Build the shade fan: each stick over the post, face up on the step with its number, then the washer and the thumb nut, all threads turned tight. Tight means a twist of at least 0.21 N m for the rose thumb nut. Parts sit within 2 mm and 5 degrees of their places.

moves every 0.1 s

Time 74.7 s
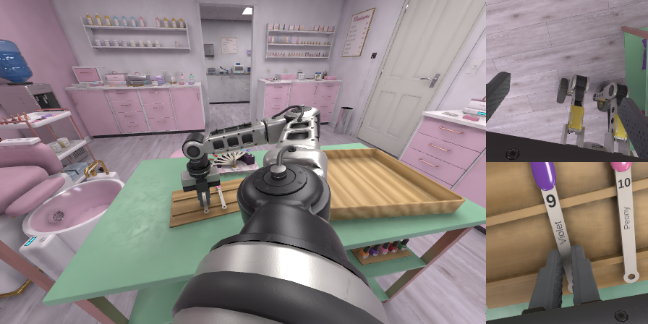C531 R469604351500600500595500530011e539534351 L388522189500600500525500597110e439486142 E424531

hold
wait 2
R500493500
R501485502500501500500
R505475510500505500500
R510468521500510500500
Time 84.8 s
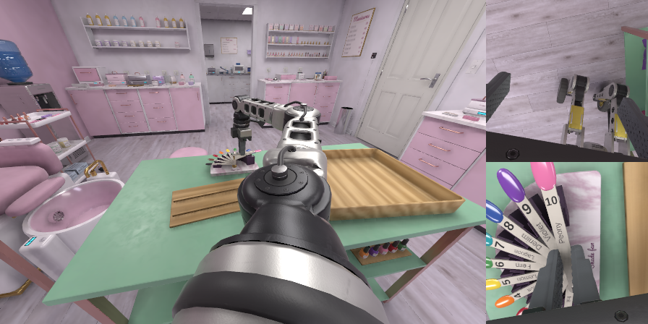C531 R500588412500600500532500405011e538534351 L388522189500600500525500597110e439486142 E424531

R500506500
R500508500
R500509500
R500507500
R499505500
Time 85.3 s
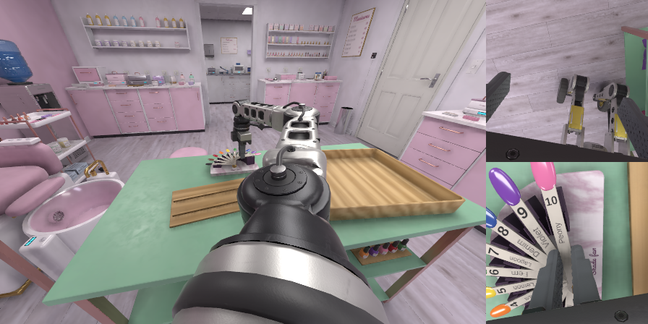C531 R500593412500600500532500405011e538534351 L388522189500600500525500597110e439486142 E424531

hold
R500501500
hold
hold
R500500500500500500510
R500500500500500500509
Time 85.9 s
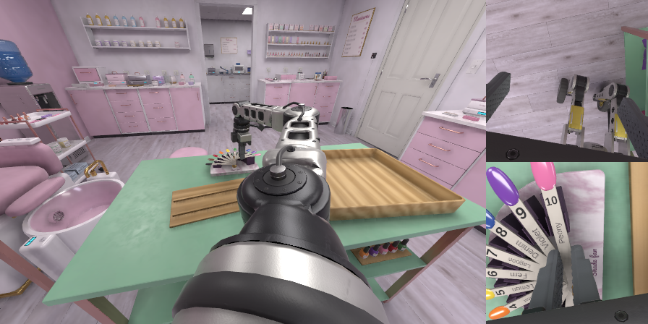C531 R500593412500600500532500405013e538534351 L388522189500600500525500597110e439486142 E424531

hold
hold
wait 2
R500494500500500500513
R501486499500499500500
R506480490500495500500
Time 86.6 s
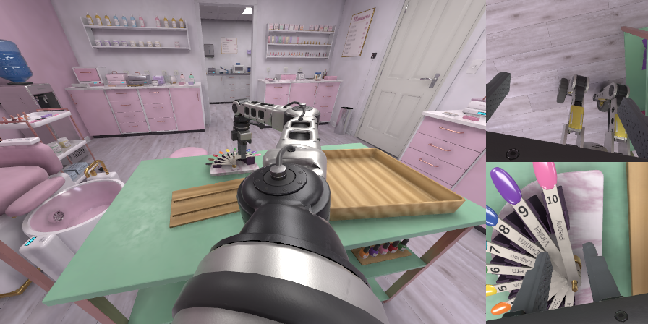C531 R500590412500600500533500406033e539534351 L388522189500600500525500597110e439486142 E424531

R512479478500490500500e527500489
R519484464500483500500e540499480
R525492452500476500500
R530498445499470500500
R530503443499468500500
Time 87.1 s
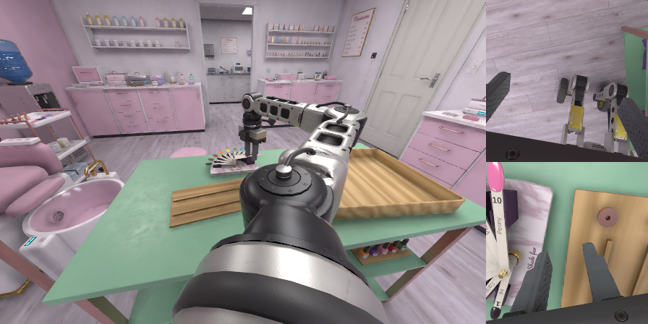C531 R511583391500600501565501424033e561532338 L388522189500600500525500597110e439486142 E424531

R528511446499470500500
R525518452499474500500e533504461
R519522462499481500500e523506469
R514522472499487500500e515504477
R509516483499492500500e509504486
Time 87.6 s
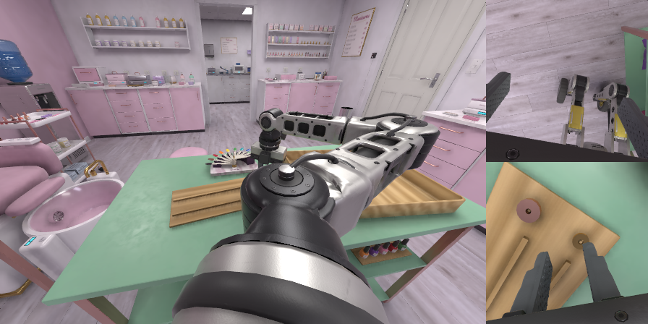C531 R523592368500600501590501457033e577533319 L388522189500600500525500597110e439486142 E424531

R505509490499496500500
R502505495499498500500
hold
R501500500
R501500500
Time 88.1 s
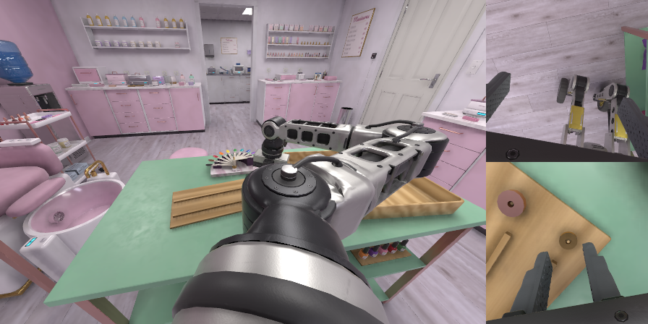C531 R525596366500600500592500461033e578535317 L388524189500600500525500597110e439487141 E424531

hold
hold
R500507500
R500514500
R500516500
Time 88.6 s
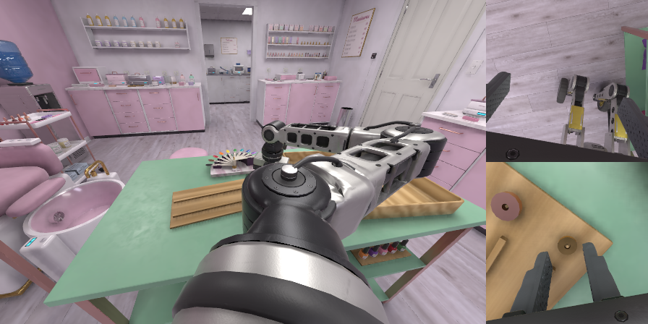C531 R525600366500600500592500461033e578536317 L388523189500600500525500597110e439487141 E424531

R500516500
R500514500
R500510500
R500505500
R500502500
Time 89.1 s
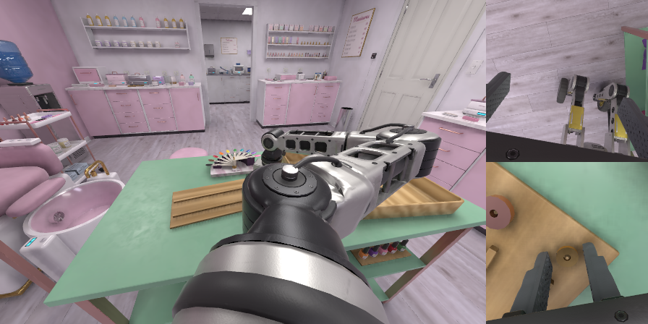C531 R525606366500600500592500461033e577537318 L388523189500600500525500597110e439487141 E424531

hold
hold
R500500500500500500467
hold
hold
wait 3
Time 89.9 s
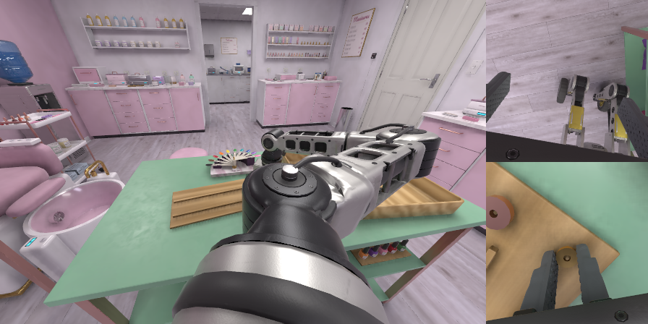C531 R525606366500600500592500461021e577537318 L388523189500600500525500597110e439487141 E424531

R500494500
R500487501
R498477504500498500500e500499501
R493469508500495500500
R486462518500491500500
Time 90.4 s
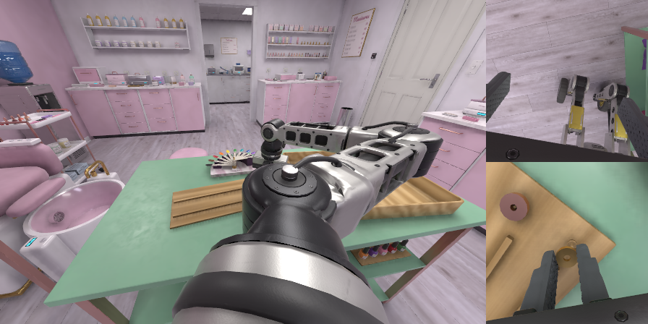C531 R523597366500600500594501465021e577536318 L389524187500600500525500597110e440487140 E424531

R479460528500487500500
R472467536500481500500
R467477542500475500500e464499541
R464489546500472500500e458502541
R463497547501471500500e454503538
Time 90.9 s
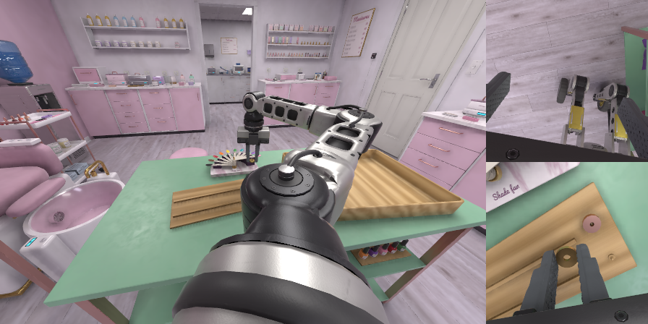C531 R508581388499600499600501502021e560533338 L388523189500600500525500597110e439487141 E424531

R466501545501473500500
R470502540501477500500
R476503532502483500500
R482503525502488500500
R488503518501492500500
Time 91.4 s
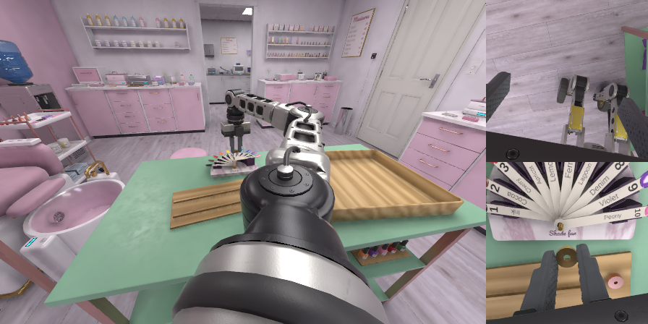C531 R493583406499600499591501541021e538535350 L389524187500600500525500597110e440487139 E424531

R493502511501495500500
R497501505
R499500502
hold
hold
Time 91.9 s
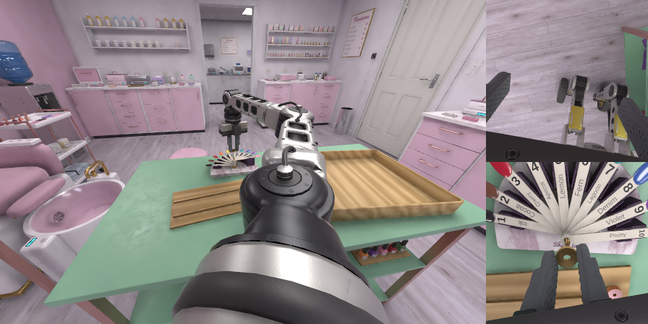C531 R490584409499600500589500545021e534535351 L389524187500600500525500597110e440487139 E424531

hold
R501506499
R501513498
R501515498
R500514499
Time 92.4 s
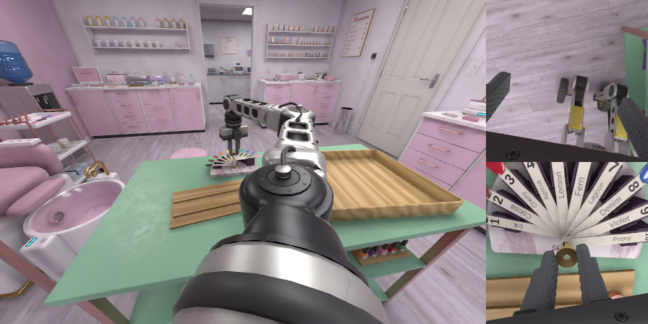C531 R491589408499600500589500545021e535535351 L389524187500600500525500597110e440487139 E424531

R500511499500499500500
R500508500
R500506500500500500500
R500506500
R500507500
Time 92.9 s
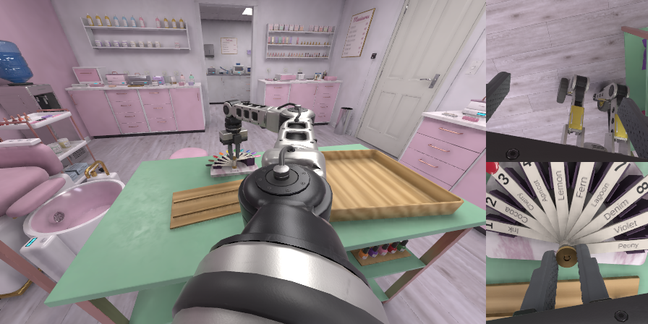C531 R491593408500600500589500545021e535535351 L389524187500600500525500597110e440487139 E424531

R500507500
R500504500
hold
hold
R500500500500500500518
hold
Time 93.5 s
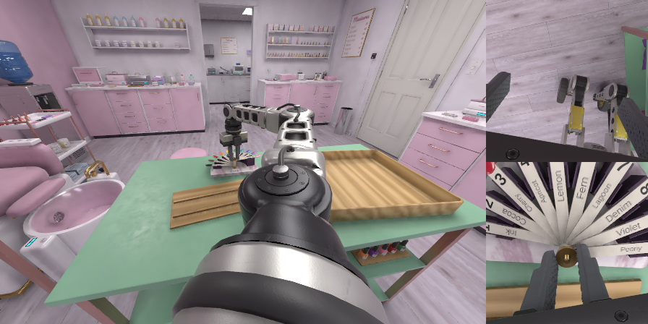C531 R491594408500600500589500545023e535535351 L389524187500600500525500597110e440487139 E424531

hold
hold
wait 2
R500493500
R501486498500499500500
R509481491500491500500
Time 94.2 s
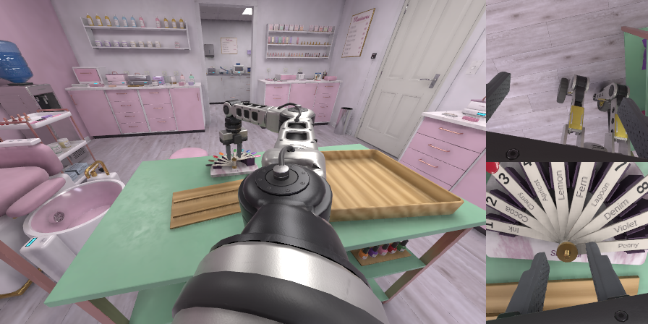C531 R491591408500600500589500546039e536535351 L389524187500600500525500597110e440487139 E424531

R519481484500482500500
R524486479500475500500
R526494477500470500500e533500484
R526499476500467500500
R527502475499465499500
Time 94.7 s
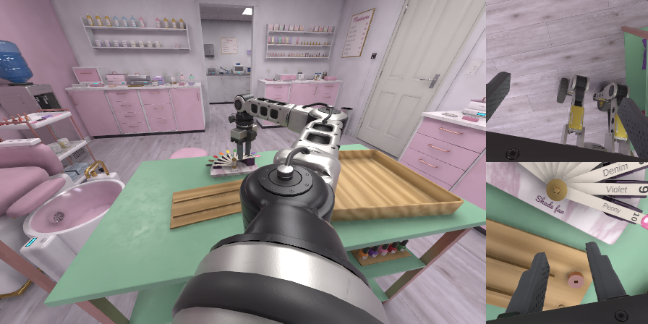C531 R503586397499600501557500582039e552534343 L389524187500600500525500597110e440487139 E424531

R527507475499465499500
R527513476499466500500
R524518478500471500500
R520520482500478500500
R514516488500486500500
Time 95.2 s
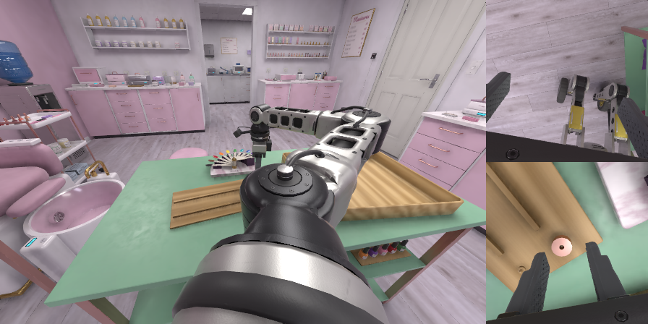C531 R517593384500600500504500600039e566533332 L389524187500600500525500597110e440487139 E424531

R508510493499493500500
R503505497499497500500
R501502499500499500500
hold
hold
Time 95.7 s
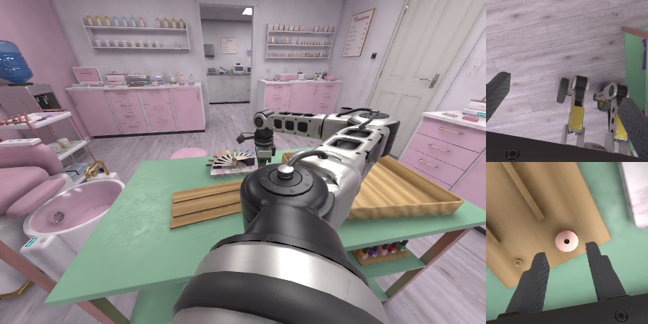C531 R519596382500600500496500600039e568533330 L389524187500600500525500597110e440487139 E424531

hold
R500506500
R499511500
R499514500e499506501
R500515500
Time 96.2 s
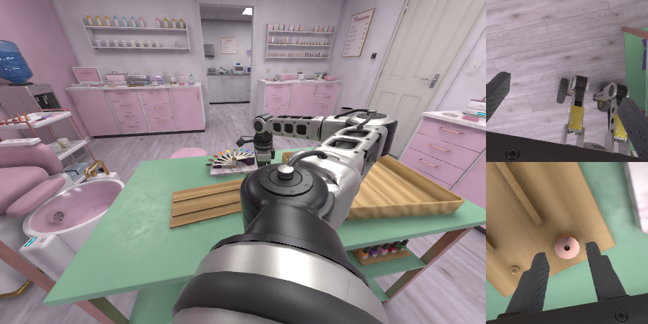C531 R519600383500600500497500600039e568533331 L388523189500600500525500597110e439487141 E424531

R500515500
R500513500
R500511500
R500508500
R500504500
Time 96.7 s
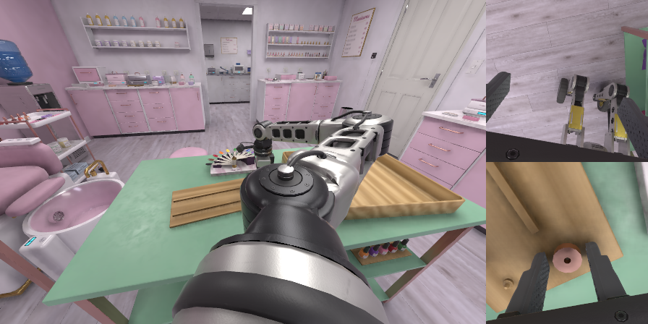C531 R519605383500600500497500600039e567534332 L388522189500600500525500597110e439486142 E424531

hold
R500500500
hold
R500500500500500500461
hold
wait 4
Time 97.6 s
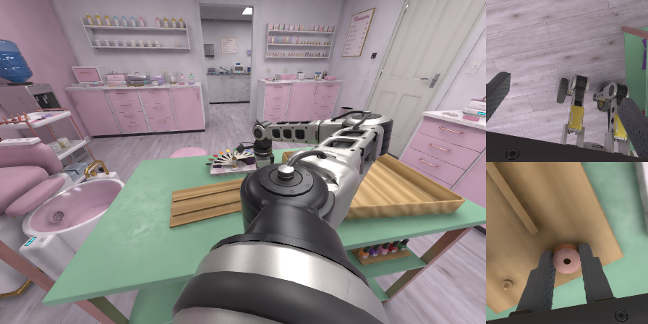C531 R519605383500600500497500600025e567534332 L388522189500600500525500597110e439486142 E424531

R500494500
R500485501500499500500
R496472504500494500500
R491463507500487500500
R486460512500479500500
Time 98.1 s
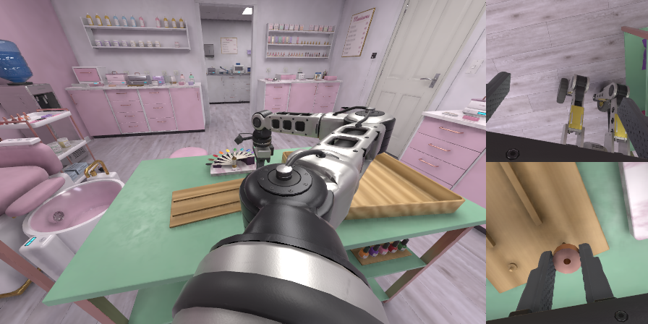C531 R518594385500600500487500599025e567532332 L388522189500600500525500597110e439486142 E424531

R482462516500473500500
R481472516500470499500e481500517
R482484515500468499500e481502516
R483492515500466500500e482504515
R483495515500465500500
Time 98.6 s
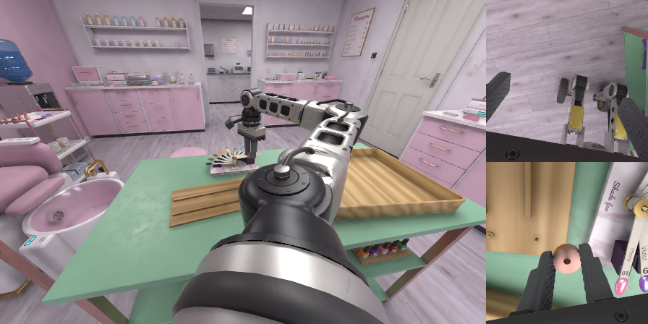C531 R508580393500600500435500576025e557531341 L388522189500600500525500597110e439486142 E424531

R483498515500464500500
R482501516500463500500
R481501517501463501500
R481502517501464501500
R481502517501466500500
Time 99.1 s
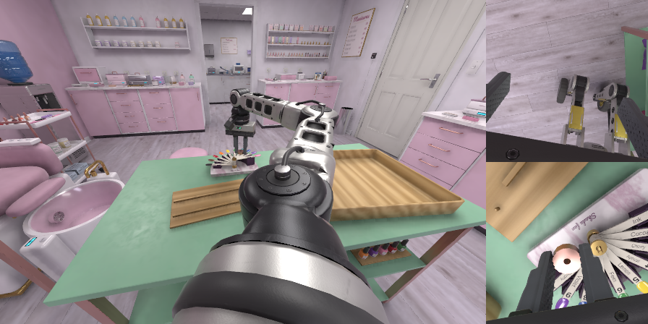C531 R498581402500600500402500518025e545533348 L388523189500600500525500597110e439487141 E424531

R481503516500469500500
R485502512500477500500
R491502508501486500500
R496501504501493500500
hold
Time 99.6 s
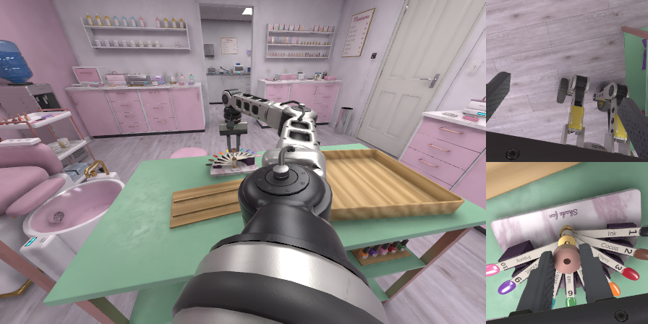C531 R491582408500600500402500480025e536534352 L388523189500600500525500597110e439487141 E424531

hold
hold
hold
R501505503
R501511505
R500514503
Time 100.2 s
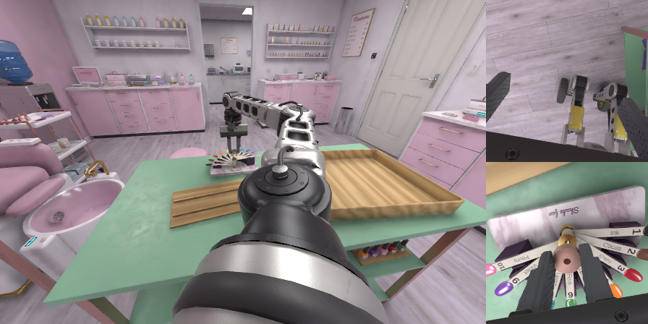C531 R492586409500600500402500480025e535534352 L388523189500600500525500597110e439487141 E424531

R500513501
R500509500
R500506500
R500505500
R500504500
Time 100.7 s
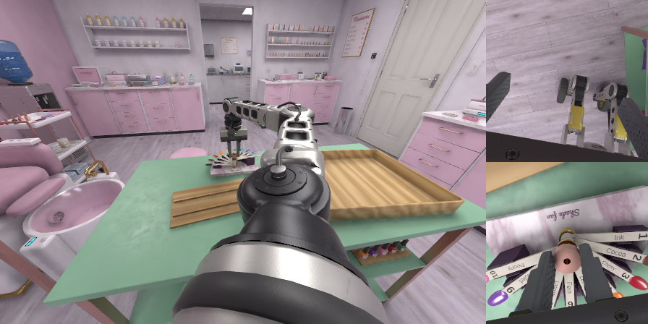C531 R492590409500600500402500480025e535534352 L388523189500600500525500597110e439487141 E424531

R500503500
R500501500
hold
hold
R500500500500523500500
R500500500500547500500e500503500
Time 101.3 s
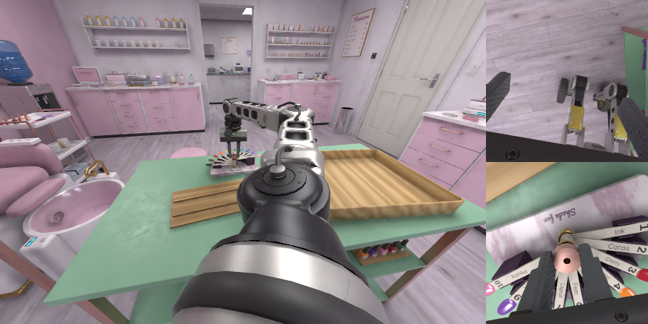C531 R492590409500600500400500504025e535534352 L388523189500600500525500597110e439487141 E424531

R500500500500555500500
R500500500500555500500
R500500500500555500500
R500500500500556500500
R500500500500556500500
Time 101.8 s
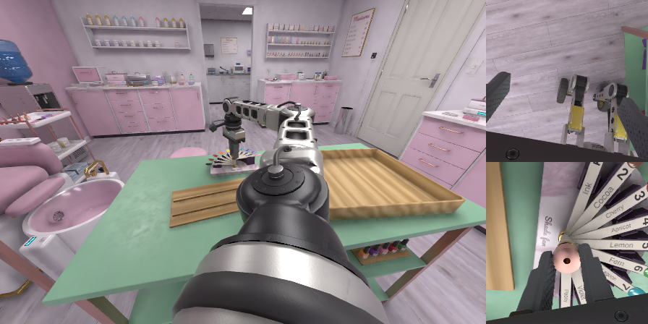C531 R492590409500600500454500589025e535534352 L388522189500600500525500597110e439486142 E424531

R500500500500556500500
R500500500500556500500
R500500500500555500500
R500500500500555500500
R500500500500556500500
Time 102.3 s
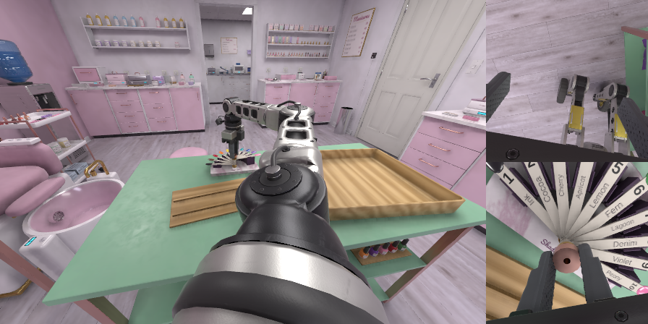C531 R492590409500600500554500584025e535534352 L388522189500600500525500597110e439486142 E424531

R500500500500556500500e501503501
R500500500500556500500
R500500500500556500500
R500500500500556500500
R500500500500556500500
